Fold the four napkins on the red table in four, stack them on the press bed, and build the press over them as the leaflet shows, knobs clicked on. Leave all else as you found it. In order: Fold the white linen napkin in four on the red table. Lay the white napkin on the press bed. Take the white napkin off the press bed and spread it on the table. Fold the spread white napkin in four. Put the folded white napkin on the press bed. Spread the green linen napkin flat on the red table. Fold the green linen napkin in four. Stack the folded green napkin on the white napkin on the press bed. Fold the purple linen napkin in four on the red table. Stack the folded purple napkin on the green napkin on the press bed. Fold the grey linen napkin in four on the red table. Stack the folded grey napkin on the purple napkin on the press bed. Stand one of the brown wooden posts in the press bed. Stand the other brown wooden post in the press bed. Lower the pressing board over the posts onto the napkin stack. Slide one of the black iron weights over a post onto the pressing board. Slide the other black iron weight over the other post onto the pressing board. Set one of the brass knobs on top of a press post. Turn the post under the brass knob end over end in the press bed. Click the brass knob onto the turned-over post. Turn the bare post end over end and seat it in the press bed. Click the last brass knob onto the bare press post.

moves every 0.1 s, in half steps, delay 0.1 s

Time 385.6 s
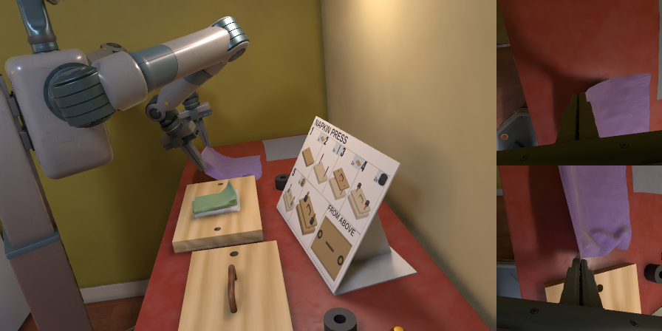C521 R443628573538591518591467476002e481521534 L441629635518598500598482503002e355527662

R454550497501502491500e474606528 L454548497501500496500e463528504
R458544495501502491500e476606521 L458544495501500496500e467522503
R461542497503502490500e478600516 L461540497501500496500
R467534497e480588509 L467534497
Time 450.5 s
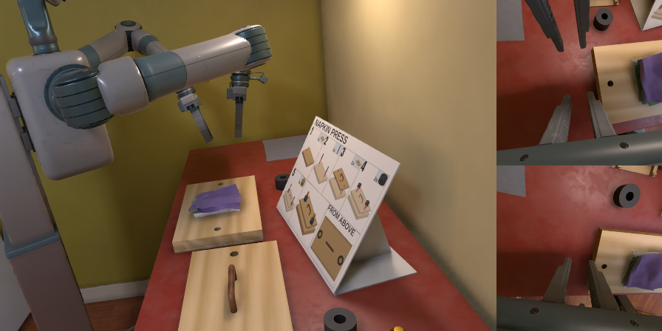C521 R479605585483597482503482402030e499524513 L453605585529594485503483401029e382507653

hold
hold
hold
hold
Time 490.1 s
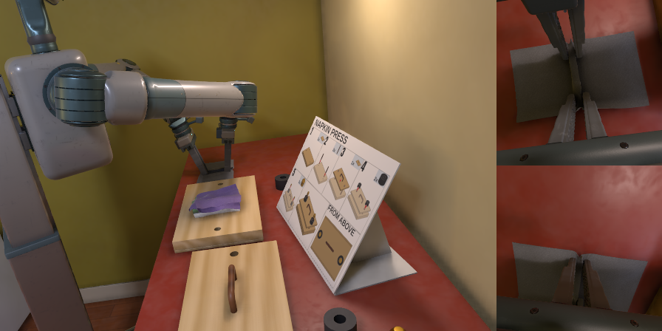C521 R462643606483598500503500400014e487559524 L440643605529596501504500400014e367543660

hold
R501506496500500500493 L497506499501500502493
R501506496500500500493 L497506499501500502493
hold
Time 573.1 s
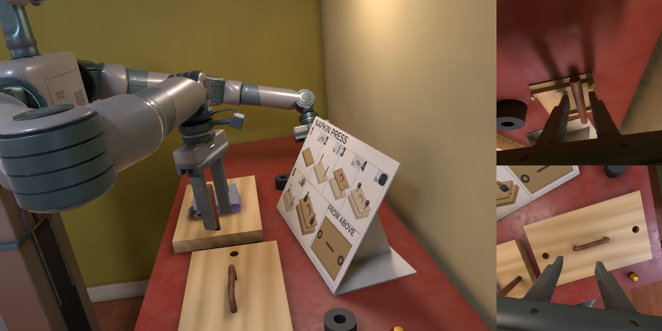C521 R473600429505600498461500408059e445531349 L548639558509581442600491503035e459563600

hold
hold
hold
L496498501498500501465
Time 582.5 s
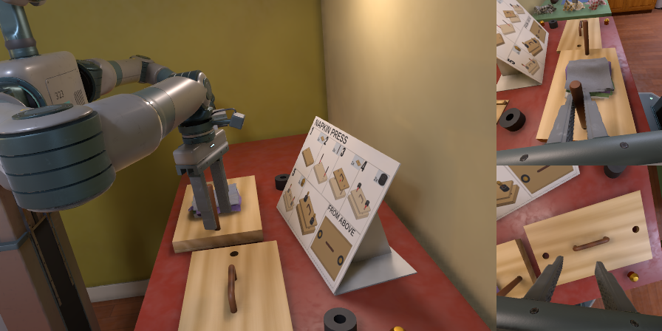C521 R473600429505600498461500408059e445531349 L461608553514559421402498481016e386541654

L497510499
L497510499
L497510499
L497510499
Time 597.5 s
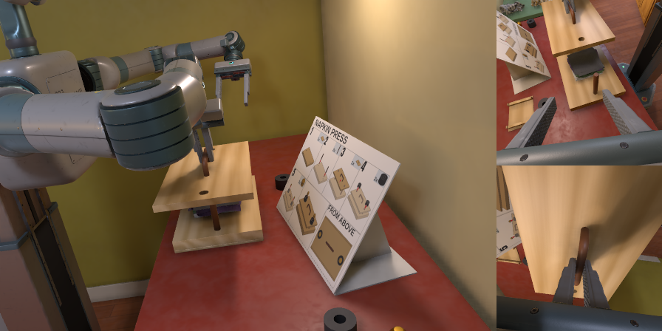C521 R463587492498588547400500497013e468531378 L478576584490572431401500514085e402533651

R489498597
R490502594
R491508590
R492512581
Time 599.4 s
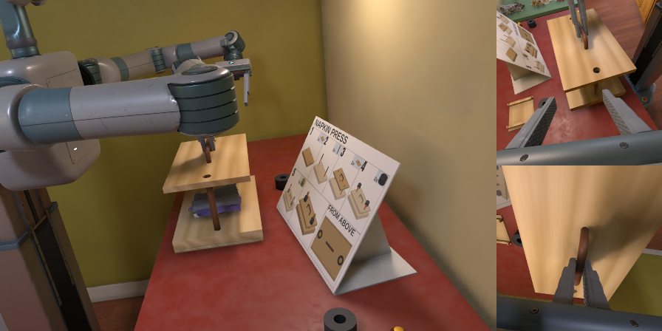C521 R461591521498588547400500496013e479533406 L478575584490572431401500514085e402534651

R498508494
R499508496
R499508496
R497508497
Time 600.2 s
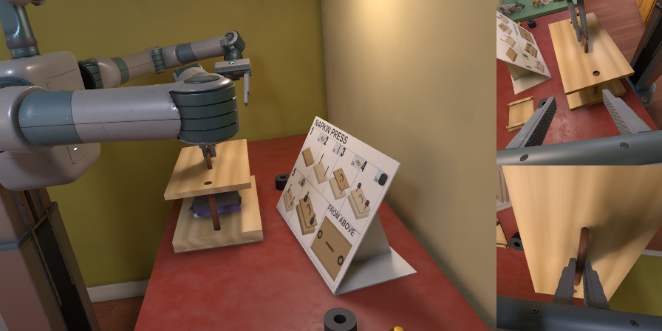C521 R461596521498588547400500496013e478537406 L478575584490572431401500514085e402534651

R497508497e500504500 Le506492500
R497508497e500504500
R497508497
R497508497
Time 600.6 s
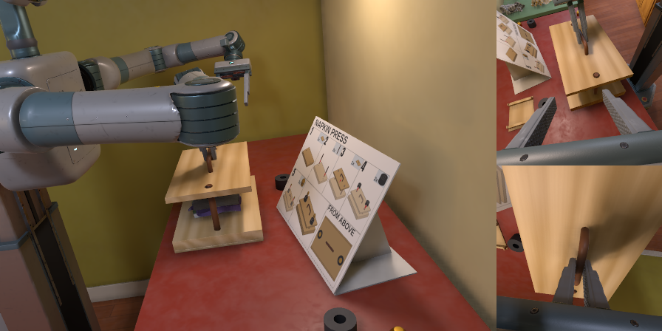C521 R461599521498588547400500496013e478538406 L478576584490572431401500514085e402533651

R499508496
R499508496
R499508496
R497508497
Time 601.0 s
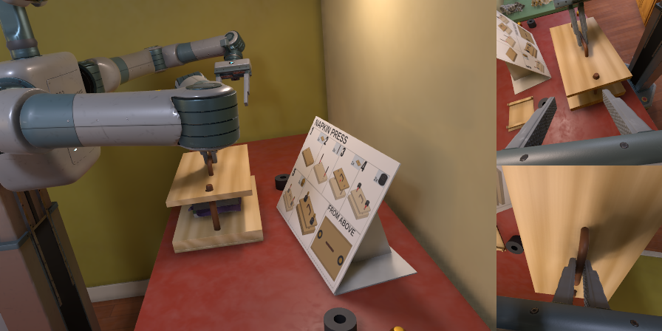C521 R461601521498588547400500496013e478540406 L478576584490572431401500514085e402533651

R497508497
R497508497
R497508497
R497508497
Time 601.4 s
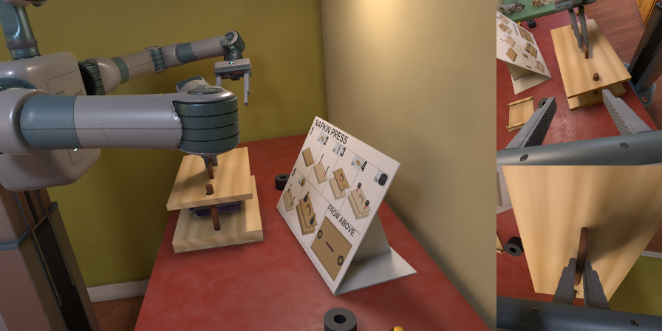C521 R461604521498588547400500496013e478542406 L478575584490572431401500514085e402533651

R497508497
R497508497
R497508497
R497510497
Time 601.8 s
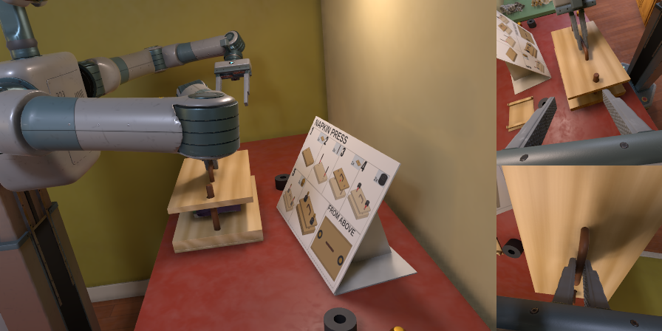C521 R461606521498588547400500496013e478544406 L478575584490572431401500514085e402533651

R499508498
R499508498
R499508498
R497508497
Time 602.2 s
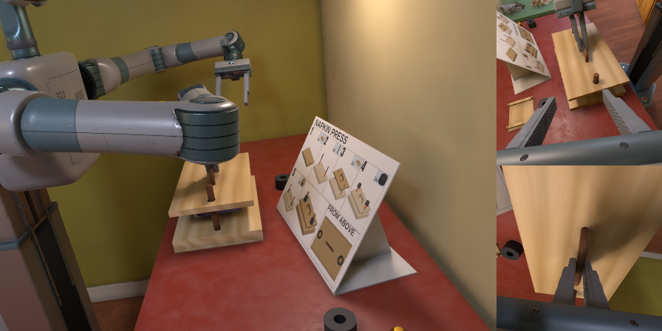C521 R461609521498588547400500496013e478546406 L478575584490572431401500514085e402533651

R497508497
R497508497
R497510497
R497510497
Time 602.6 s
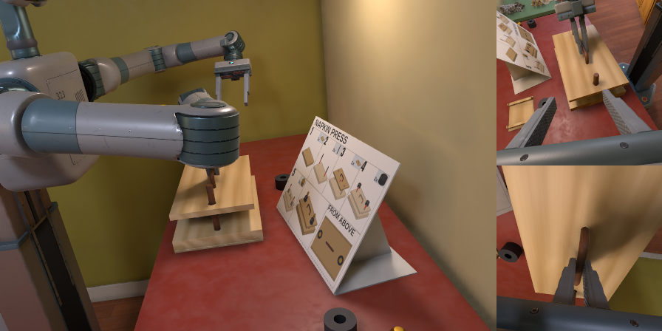C521 R461611521498588547400500496013e478548406 L478575584490572431401500514085e402533651

R497508497
R499508496
R499508496
R499508496
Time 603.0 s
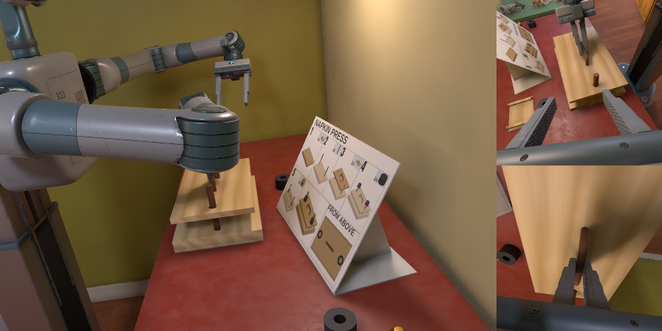C521 R461614521498588547400500496013e477550406 L478575584490572431401500514085e402533651

R497508497
R497508497
R497508497e499504503
R497508497e499502503
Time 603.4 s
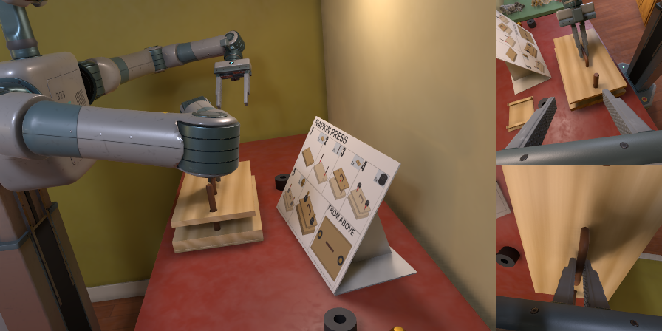C521 R461616521498588547400500496013e477551406 L478575584490572431401500514085e402533651

R497508497e499504503
R497508497e498508501
R497508497e498508501
R499508496e498508501
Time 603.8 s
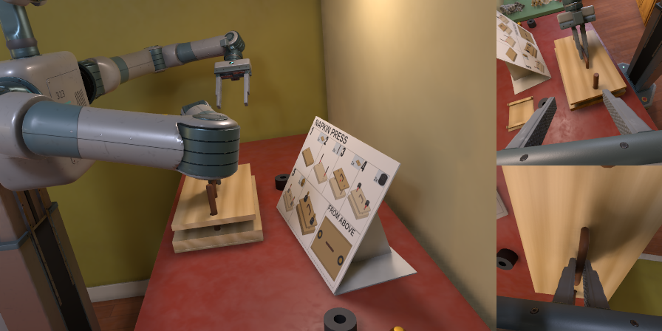C521 R461619521498588547400500496013e477553406 L478576584490572431401500514085e402533651

R499508496e498508501
R499508496e498508501
R497508497e498508501
R497510497e498508501
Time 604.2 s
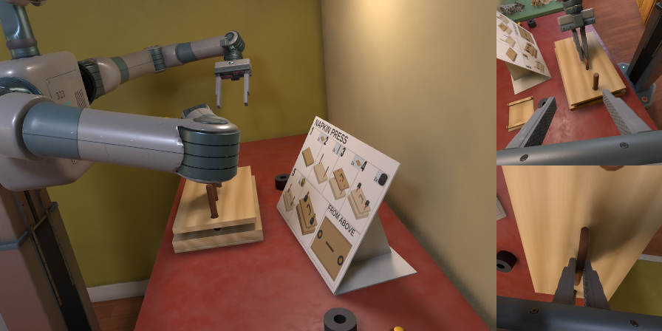C521 R461621521498588547400500496013e476554406 L478575584490572431401500514085e402533651

R497510497
R499492496
hold
hold
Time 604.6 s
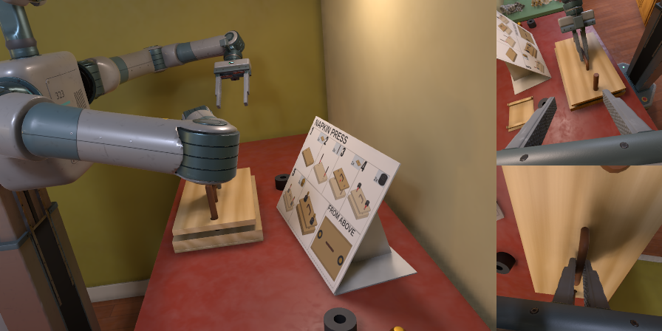C521 R461621520498588547400500496013e476554406 L478575583490572431401500514085e402533651

hold
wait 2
R497496499
R497498499
R497500499
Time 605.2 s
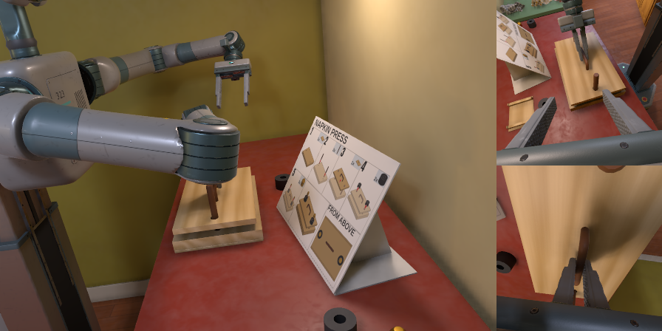C521 R461621520498588547400500496013e476554406 L478575583490572431401500514085e402533651

hold
R499500498
hold
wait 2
R499494496
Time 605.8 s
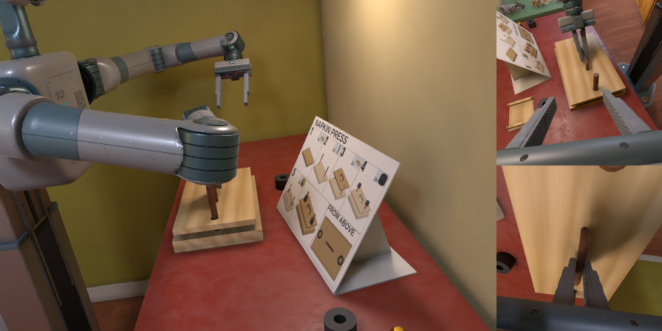C521 R461621520498588547400499496013e476554406 L478576584490572431401500514085e402533651

hold
hold
hold
hold
R497494497
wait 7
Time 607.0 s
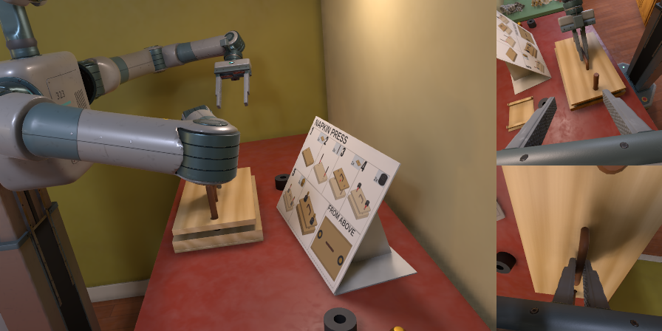C521 R461621520498588547400500496013e476554405 L478575583490572431401500514085e402533651

R499498498500500500526
hold
hold
hold
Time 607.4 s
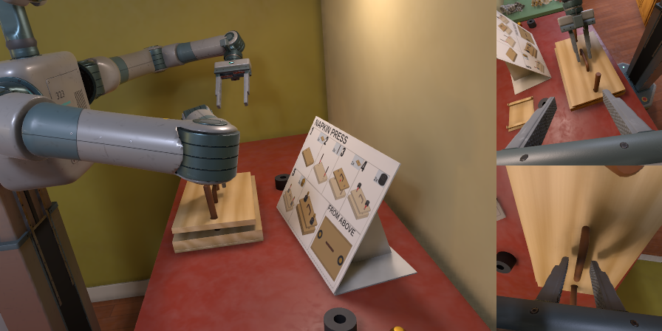C521 R461621520498588547400500496039e476554405 L478575583490572431401500514085e402533651

hold
hold
hold
hold
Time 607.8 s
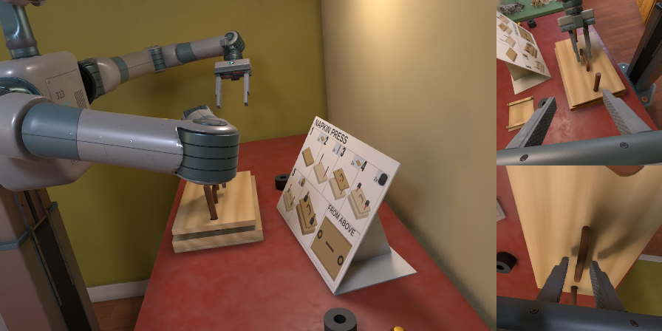C521 R461621520498588547400500496039e476554405 L478575583490572431401500514085e402533651

R497480499 L501498496502498499500
R498460501500498500504 L504500494504496499500
R498430501 L508502493508492499500
R498412501500498500503 L512506492510490499500
R497408497 L516508490512490498500
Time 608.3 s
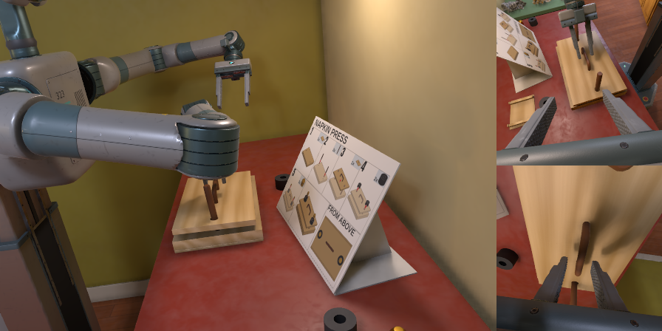C521 R461614521498588547400500496046e477548406 L479576583492573433401500511085e402532651

R499414492496498499504e508430506 L519510487512488498500
R506424475491494499500e505428490 L523512486515488499500
R516432454489490498504e499426479 L524516483515486499500
R528440427487488498500 L526516483516484499500
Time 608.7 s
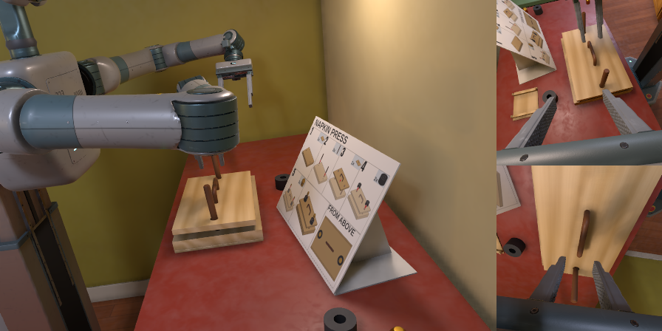C521 R462601519497590544400500494054e478537405 L482578581497578438400500505085e404532650

R536444407485488499504 L527518480516484499500
R541452393485488499500 L526518478516484499500
R542462388485488499503 L526520478515484501500
R541476391485488499500 L527520480515484501500
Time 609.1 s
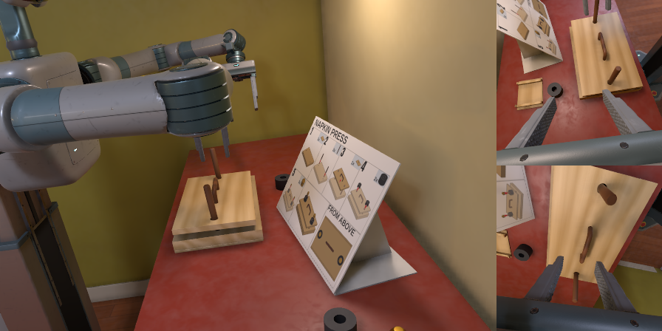C521 R468592504495593537401500487061e475528393 L487582578502584445400500496085e408532649

R540484395487488498500 L527520480515484501500
R539494400487490498500 L525520481515484501500
R538498400489490498504e470492436 L525518481513482502500
R538502400489490498500e470490443 L525518481514482504500
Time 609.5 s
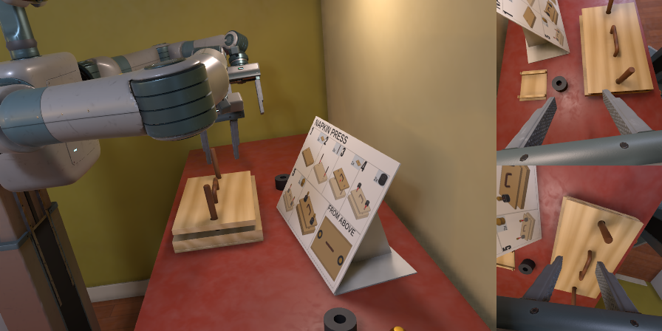C521 R475590487494595529402500481065e470527381 L492585576506588453401500486085e413531647

R538502400490490495500 L524518479514482504500
R539504400490490497500 L524520479514484504500
R539504398490490497504 L524518479513484502500
R539506398489490498500 L523518481513482502500
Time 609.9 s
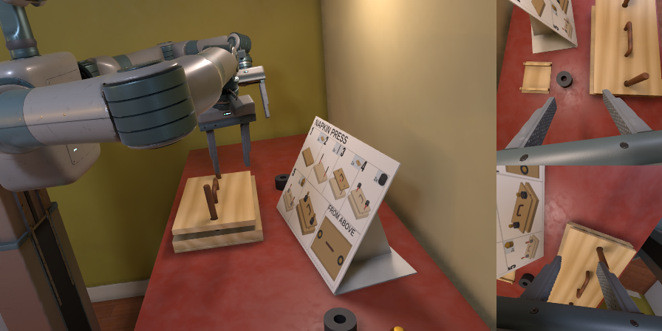C521 R482590471494597524403500475069e464526371 L496589572508591460403499477085e419530644

R539506398489490498500 L523518480514482504500e539488478
R537506398489490498500 L521520480512482504500
R539506400490490497504 L523520480512482504500
R539508400490490495500e471498464 L521520482514482504500
